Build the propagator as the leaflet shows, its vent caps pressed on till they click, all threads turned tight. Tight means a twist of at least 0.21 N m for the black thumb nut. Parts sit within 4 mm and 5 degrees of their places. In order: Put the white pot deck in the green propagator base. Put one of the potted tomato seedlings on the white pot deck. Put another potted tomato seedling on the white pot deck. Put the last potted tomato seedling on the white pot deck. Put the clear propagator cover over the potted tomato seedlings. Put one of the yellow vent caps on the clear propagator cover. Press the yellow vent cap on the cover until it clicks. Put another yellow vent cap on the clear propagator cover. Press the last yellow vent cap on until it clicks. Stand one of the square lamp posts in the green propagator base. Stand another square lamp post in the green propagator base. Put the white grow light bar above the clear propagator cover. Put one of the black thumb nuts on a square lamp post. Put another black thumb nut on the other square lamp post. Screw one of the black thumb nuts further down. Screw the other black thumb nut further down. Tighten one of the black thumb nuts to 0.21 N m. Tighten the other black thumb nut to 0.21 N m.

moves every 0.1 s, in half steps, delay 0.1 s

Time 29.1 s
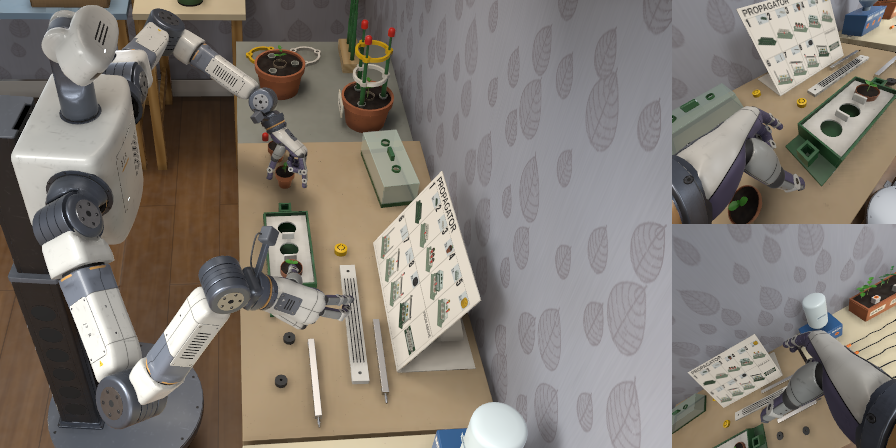C545 R513762471530557577585519452096t515488623i524605624m506606625r490540566l479539560e432799434 L492849644489589456403500525059t515503624i515403626m506457574r490460566l479460559e404770695

L491522593500496500500
L494524574500496500500
L495524554
L497520535500498500500
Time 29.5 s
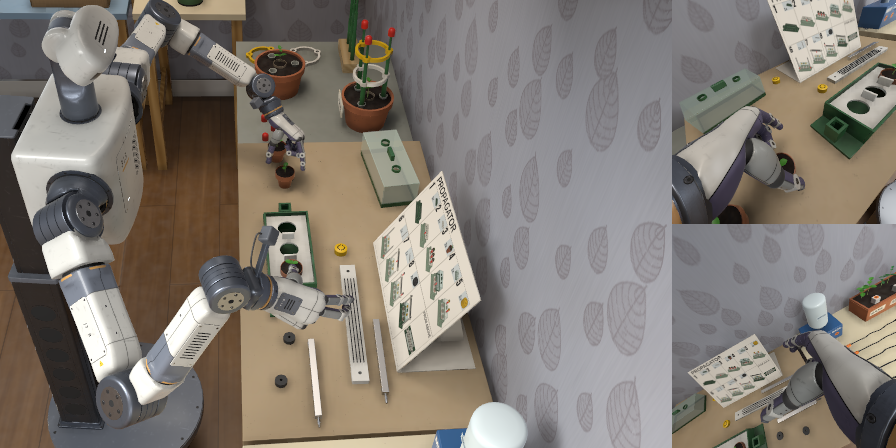C545 R513762471530557577585519452096t515488623i524605624m506606625r490540566l479539560e432799434 L491853663491589456402500521059t515503624i515403626m506457574r490460566l479460559e403769696

L498512519
hold
hold
hold
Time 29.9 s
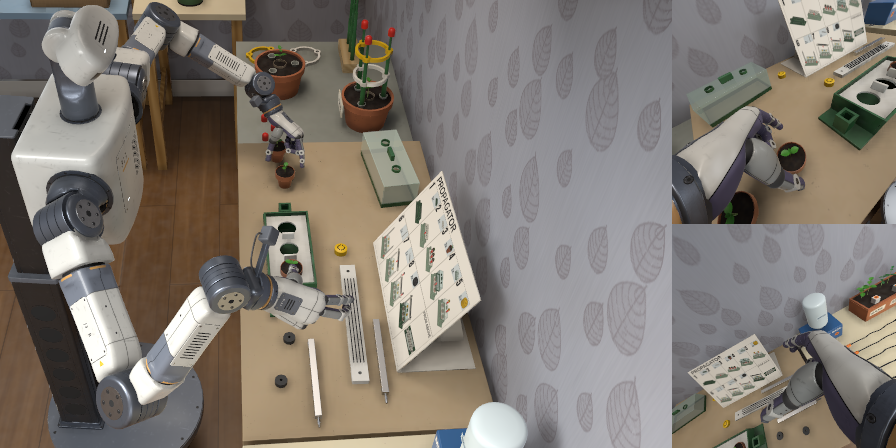C545 R513762471530557576585519452096t515488623i524605624m506606625r490540566l479539560e432799434 L490855666491589456402501521059t515503624i515403626m506457574r490460566l479460559e403770695

L501518497t500489500i500511500
L499536498t500488500
L498544496t500489500i500510500
L500538500t500490500i500509500
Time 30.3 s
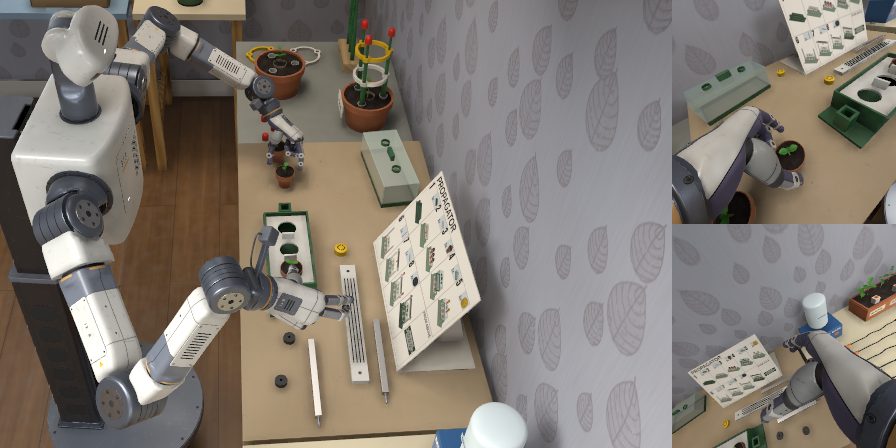C545 R513762471530557577585519452096t515488623i524605624m506606625r490540566l479539560e432799434 L490860666491589456402501521044t515493625i515413626m506457574r490460566l479460559e402776694

L500526500t501500500i500499500
L500514500t501496500i501504500m500500499r500500499
Lt501491499i501509499m500500497r500500497l500500497
Lt500488499i501512499
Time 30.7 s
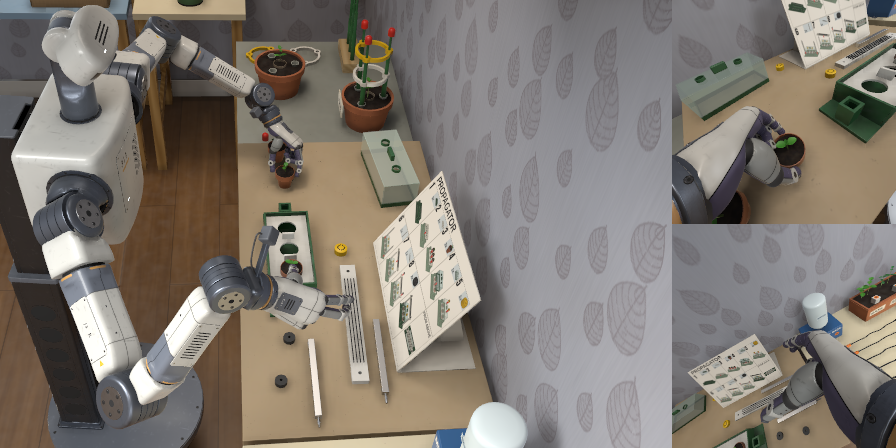C545 R513762471530557576585519452096t515488623i524605624m506606625r490540566l479539560e432799434 L490865666491589456402501521036t516488625i515418626m506456574r490460566l479460559e403780694

Lm500500497r500500497
Lt500488499i500512499m500500497r500500497l501499498
Li501512499m500500497l501499498
L500498500m500500497r500500497l501499498
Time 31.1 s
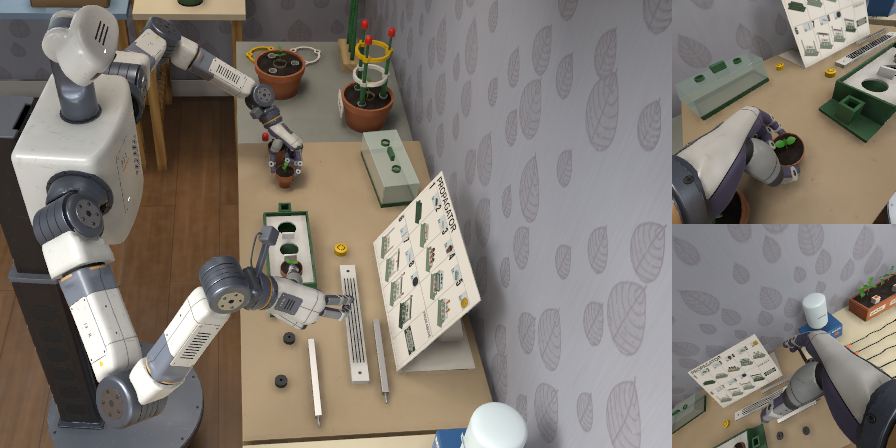C545 R513762471530557576585519452096t515488623i524605624m506606625r490540566l479539560e432799434 L490865666491589456402501521033t515486624i515420626m506456569r490460562l479460555e403780694

L500492500m500500497r500499497l500500498
L500474500
L500452500t502488498m500500497r500499497l500500498
L500424500500502500500
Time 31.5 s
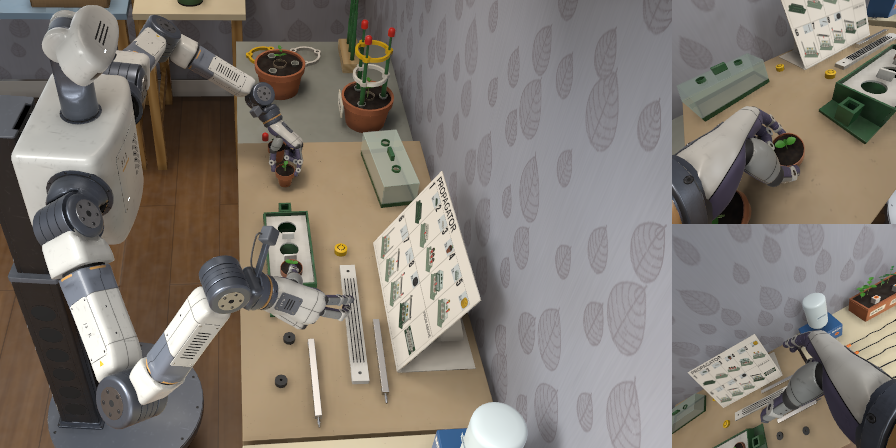C545 R514762471530557576585519452096t515488623i524605624m506606625r490540566l479539560e432799434 L490861666491589456402501521033t515486625i515420626m506456566r490459559l479459553e402775695

L501404493500504500500
L503404465500506500500t501488499m500499498r500499499l500499499
L505418433498506501500
L507446403498508501500
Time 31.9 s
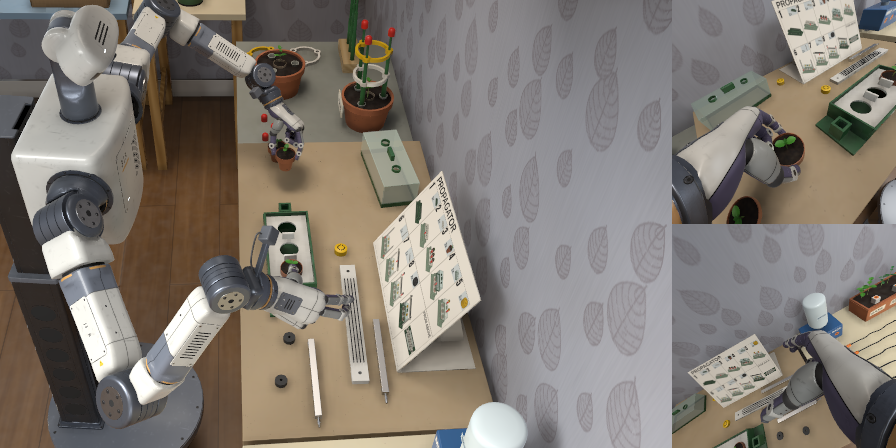C545 R513762471530557576585519452096t515488623i524605624m506606625r490540566l479539560e432799434 L491843661490589456403501524033t516486624i515420626m506456563r490458557l478459551e404757696

L507470386498508501500r499499499
L509488380500508500500e497596495
L513496379500508500500e507614488
L513498379500508500500
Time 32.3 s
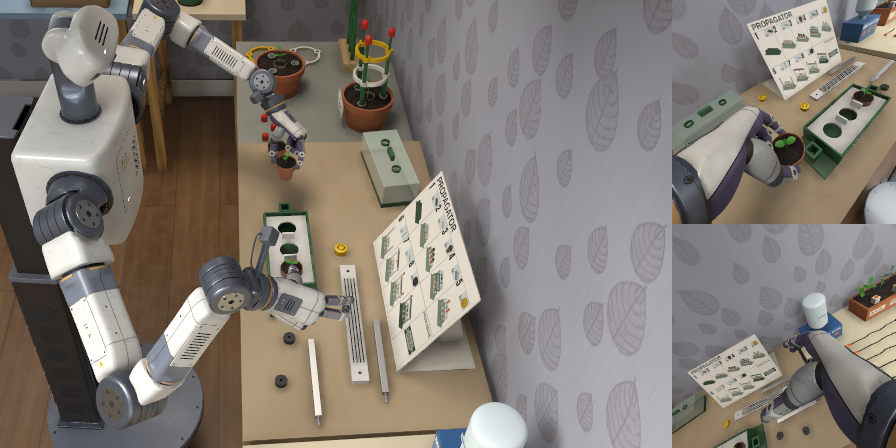C545 R513762471530557576585519452096t515488623i524605624m506606625r490540566l479539560e432799434 L492837638487589457404500530033t516486624i515420626m506455563r490457556l478458551e404772695

L510502378500508500500
L512502377500508500500
L512504377500508500500
L511512384500508500500
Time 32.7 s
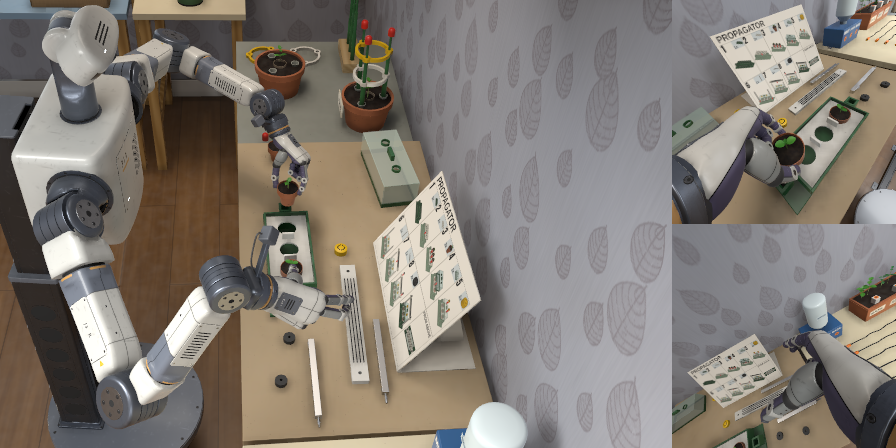C545 R513762471530557576585519452096t515488623i524605624m506606625r490540566l479539560e432799434 L495837612484589458406500535033t516486624i515420626m506455563r490457556l478458551e414793687

L508522392499506498500
L507536412499506498500
L504546440500504500500
L502546468
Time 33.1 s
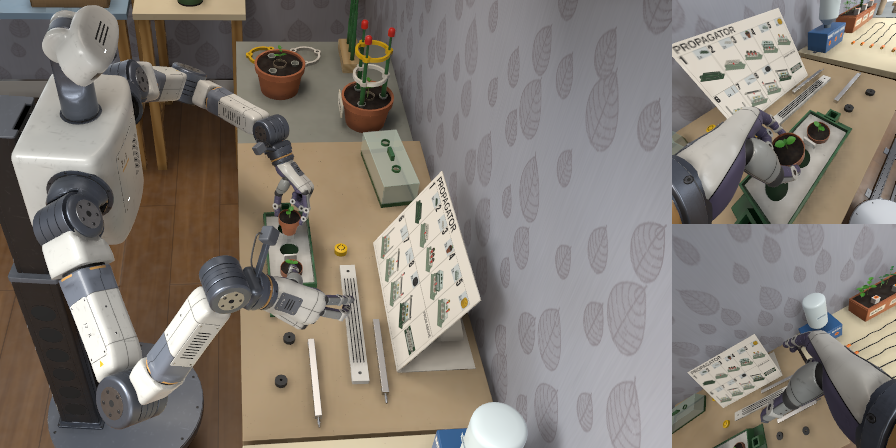C545 R514762471530557576585519452096t515488623i524605624m506606625r490540566l479539560e432799434 L497843592482589458408500540033t516486624i515420626m506455563r490457556l478458551e422807676

L500538487500502500500
L498522496
L499508498
hold
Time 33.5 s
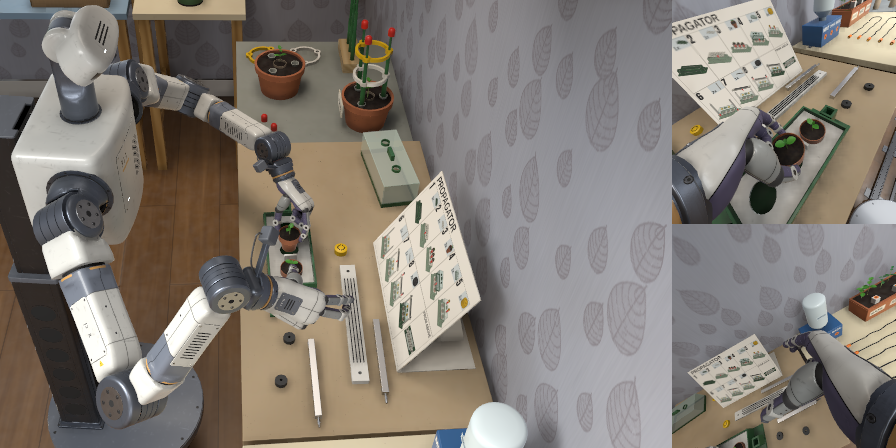C545 R513762471530557576585519452096t515488623i524605624m506606625r490540566l479539560e432799434 L497849588482589459409500541033t516486624i515420626m506455563r490457556l478458551e422810674

hold
L501502502
L501508502501500497500
L501522502
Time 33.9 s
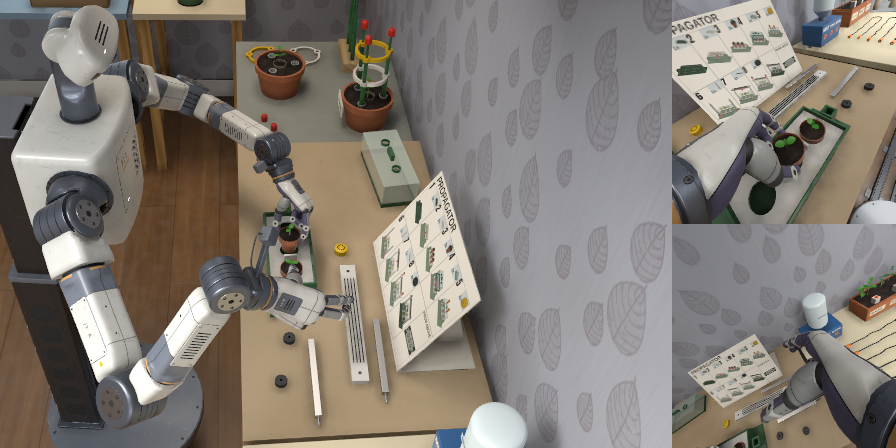C545 R513762471530557577585519452096t515488623i524605624m506606625r490540566l479539560e432799434 L497850589482589459409501541033t516486624i515420626m506455563r490457556l478458551e422810674

L500536500
L500544500
L500542500
L500528500
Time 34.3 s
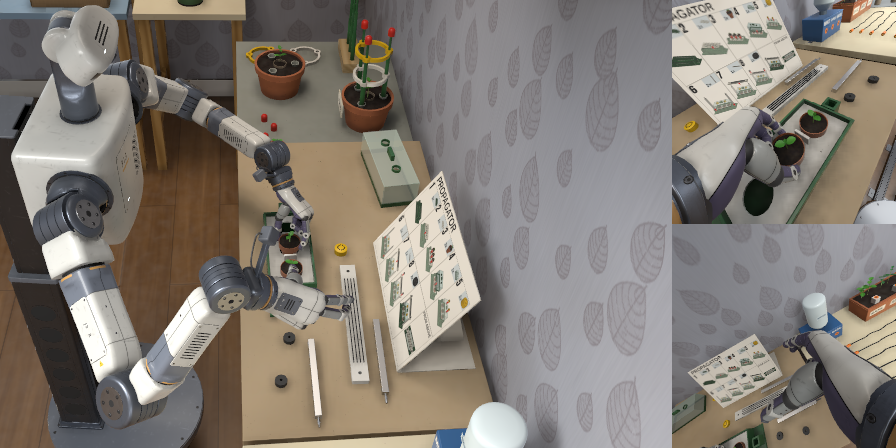C545 R514762471530557577585519452096t515488623i524605624m506606625r490540566l479539560e432799434 L497858589483590459409501541033t516486624i515420626m506455563r490457556l478458551e421813673

L500514500
hold
hold
L500500500t500491499i500509499
Lt500497500i500503500
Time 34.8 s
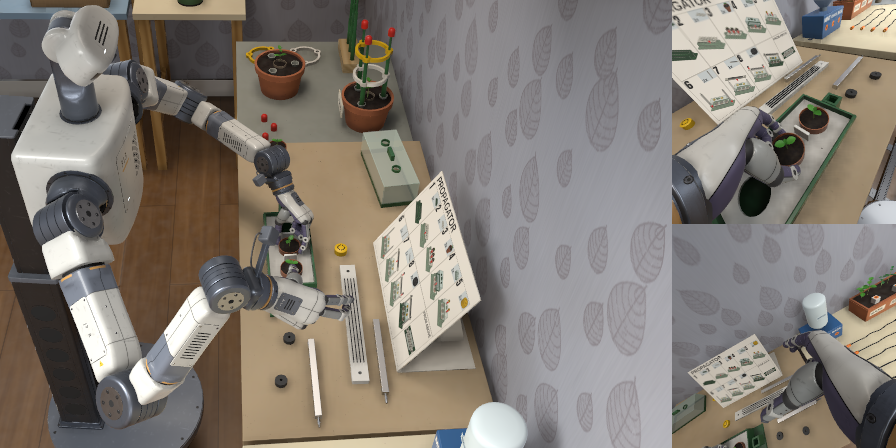C545 R513762471530557576585519452096t515488623i524605624m506606625r490540566l479539560e432799434 L497860589483590459409501541033t516486624i515420626m506455563r490457556l478458551e421813672

Lt500501500i500499500
Lt500503500i500497500
Lt500505500i500495500
Lt500517499i501483499m500501505r500500503l501502502
Lt500515500i500486500m500502507r500501504l501502503
Lt500510500i500491500m500502508r500502507l501502506
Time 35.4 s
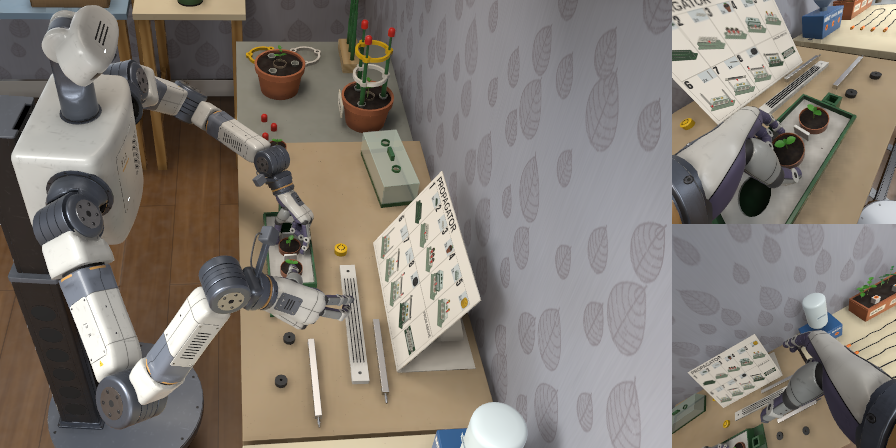C545 R513762471530557576585519452096t515488623i524605624m506606625r490540566l479539560e432799434 L497860589483590459409501541051t516497624i515407626m506456565r490458557l478459552e421813672

Lm500500506r500501504l500501505
Li500501500m500499504r500500504
Lm500499503r500500502l500500502
L500496500r500500502l501500502
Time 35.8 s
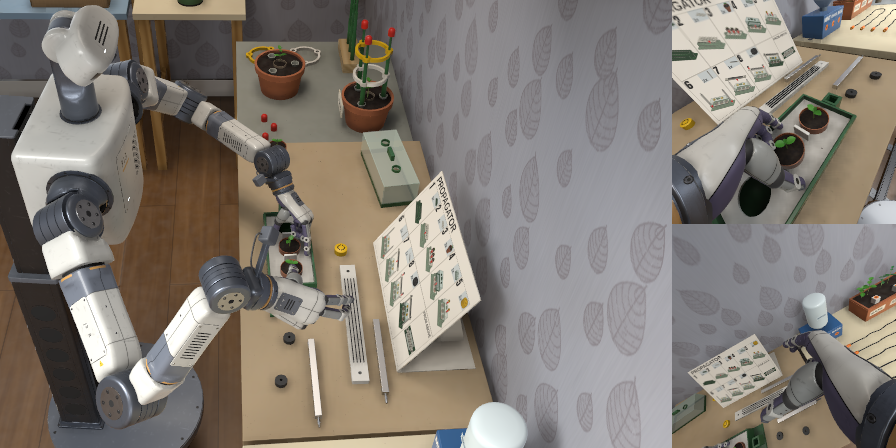C545 R513762471530557576585519452096t515488623i524605624m506606625r490540566l479539560e432799434 L497860589483590459409501541058t515503624i515403626m506457573r490459563l478461558e421813672

L501492502r500500502
L506476508
L512460521500496500500r500501501
L525452548497486499500
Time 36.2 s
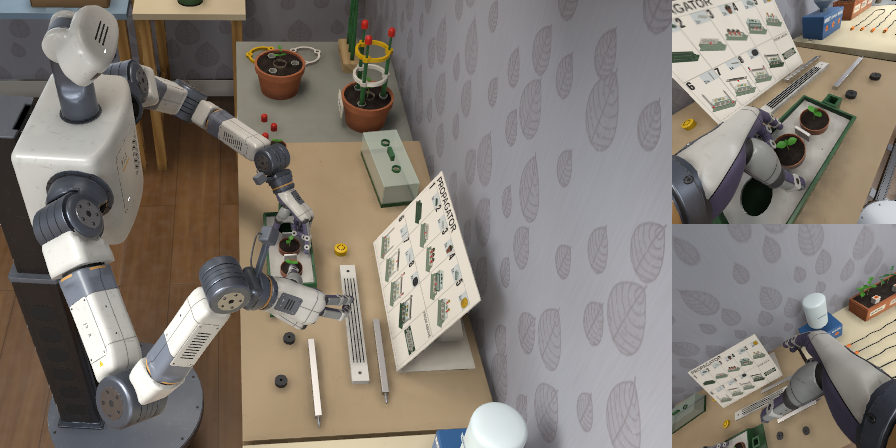C545 R513762471530557577585519452096t515488623i524605624m506606625r490540566l479539560e432799434 L498857590483590459409501541058t515503624i515403626m506457574r490459565l479461559e421811674

L539456577496476500500
L541468600494472501500
L537484613494470501500
L526494623494470501500
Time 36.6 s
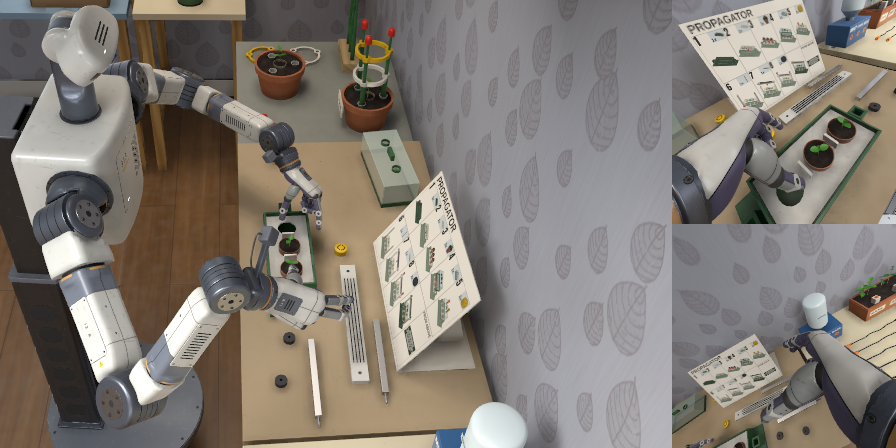C545 R513762471530557577585519452096t515488623i524605624m506606625r490540566l479539560e432799434 L505849607490588454403502525058t515503624i515403626m506457574r490460566l479461559e416803681

L516498625494472501500
L504500629495472503500
L493502628495472503500
L482502624496472502500
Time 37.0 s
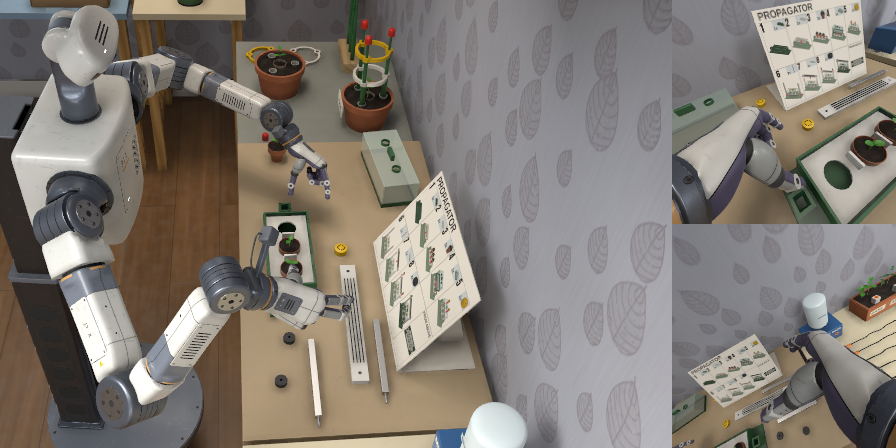C545 R513762471530557577585519452096t515488623i524605624m506606625r490540566l479539560e432799434 L508848633499586449400501504058t515503624i515403626m506457574r490460566l479461559e407791689

L476502620498474501500
L473500604498478501500
L471500592498480501500
L471500578498484501500e496418515
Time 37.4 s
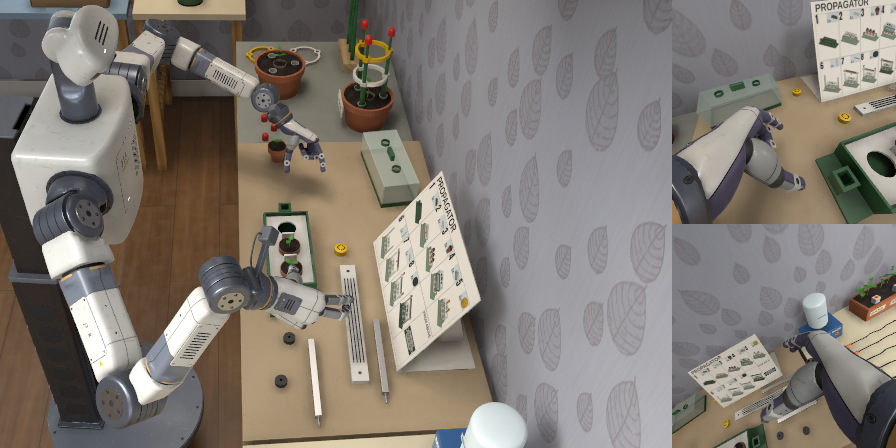C545 R513762471530557577585519452096t515488623i524605624m506606625r490540566l479539560e432799434 L503848656508585448401501486058t515503624i515403626m506457574r490460566l479461559e401774695

L476500560498488501500
L482500537498492501500e488480503
L481502529498494501500e459528498
L477502535500492500500e448546494
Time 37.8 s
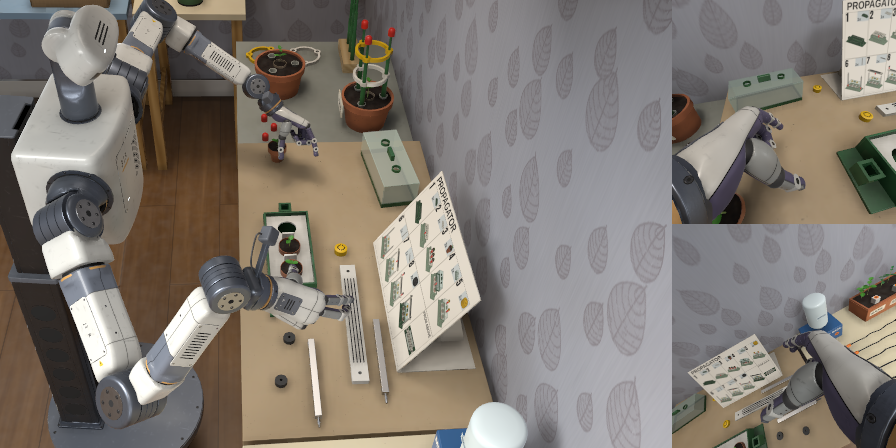C545 R514762471530557577585519452096t515488623i524605624m506606625r490540566l479539560e432799434 L499848667512584447402500479058t515503624i515403626m506457574r490460566l479461559e397769696

L477500540501490502500
L480500536500492500500
L469502546498490501500
L447506565500486500500e417556476
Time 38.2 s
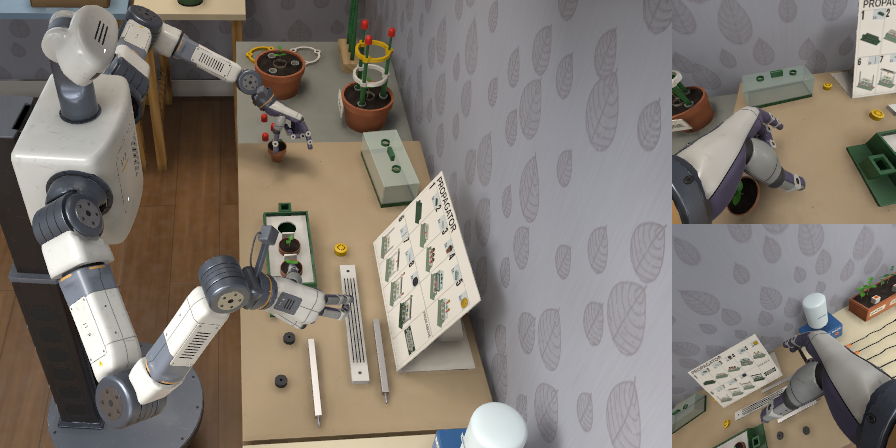C545 R513762471530557577585519452096t515488623i524605624m506606625r490540566l479539560e432799434 L494848675515584448404500473058t515503624i515403626m506457574r490460566l479461559e387775694

L437514577500482500500e414574464
L450526575500484500500e441568466
L471532560500488500500e479542479
L490530543500492500500
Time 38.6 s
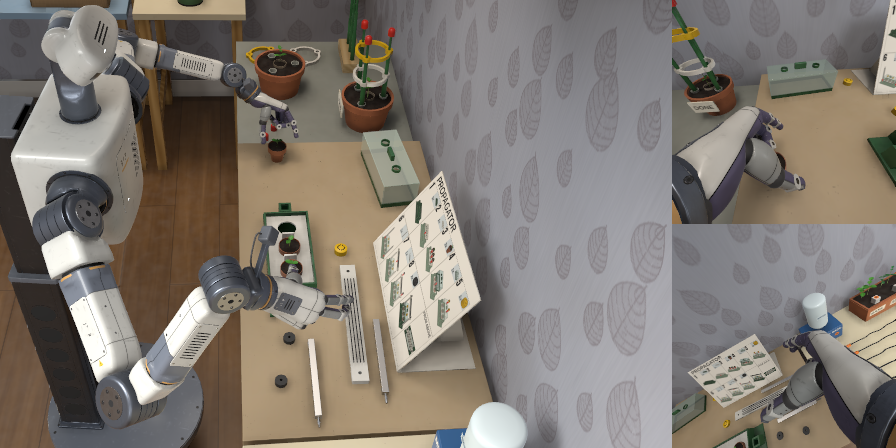C545 R513762471530557577585519452096t515488623i524605624m506606625r490540566l479539560e432799434 L483852690521584450407500462058t515503624i515403626m506457574r490460566l479461559e375788688

L497520526
L499510512500498500500
L499502503
hold
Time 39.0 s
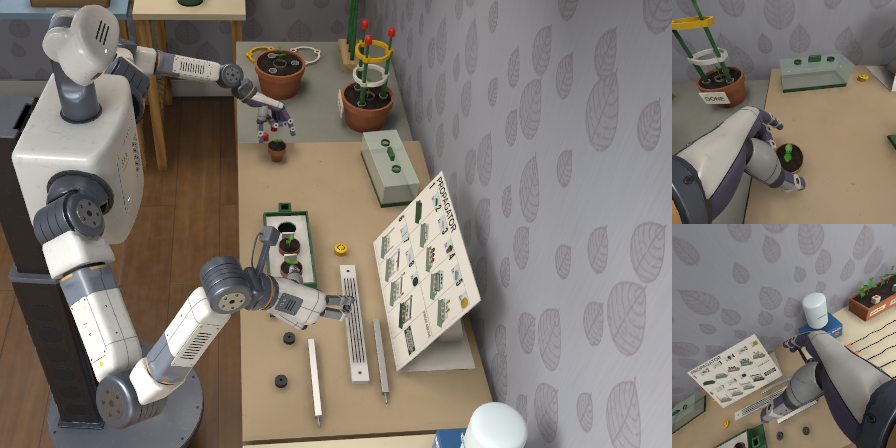C545 R514762471530557576585519452096t515488623i524605624m506606625r490540566l479539560e432799434 L482856695522584450409500459058t515503624i515403626m506457574r490460566l479461559e375790687

hold
L502518499t500488500i500511500
L499534498
L499540498t500489500i500511500
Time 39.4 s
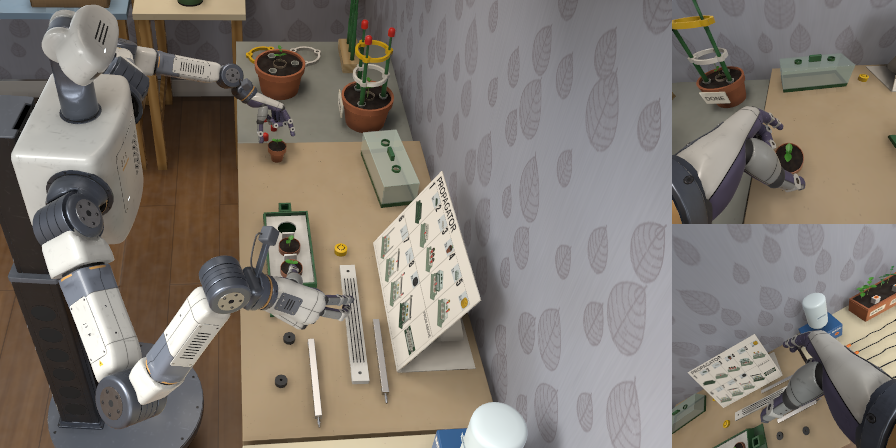C545 R514762471530557577585519452096t515488623i524605624m506606625r490540566l479539560e432799434 L483858695522584451409500459049t516497625i515410626m506457574r490460566l479461559e376792686

L500536500t500490500i500511500
L500526500t500499500i500502500
L500514500t500494500i500506500m500500498r500500498l500500499
Lt500490499i501509499m500500497r500500497l500500497
